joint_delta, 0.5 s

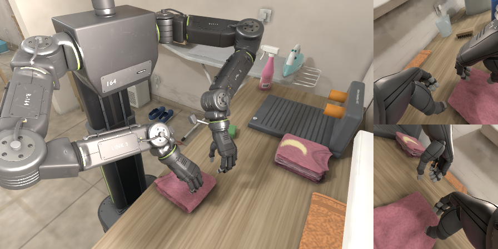R joints 73 37 -101 117 34 -61 76, 451 -36 71, -6 5 -100, 92 38 -4, 33, tips 13 16 105, 18 62 106, 3 63 105, -11 62 102, -23 64 92. L joints 90 37 -114 114 45 -51 86, 484 56 102, -11 -13 -99, -96 25 7, 33, tips 13 -17 104, 18 -62 105, 3 -62 105, -10 -63 102, -23 -65 92. Torso joints 827. Base. Camera 769 -354 647, -56 55 -62, 70 71 0

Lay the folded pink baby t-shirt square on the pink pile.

R531512498506544512492501t500500500i500500500m500500500r500500500l500500500 L494497503497492498509501t500501501i500501500m500500500r500500500l500500500 T497 B500500500
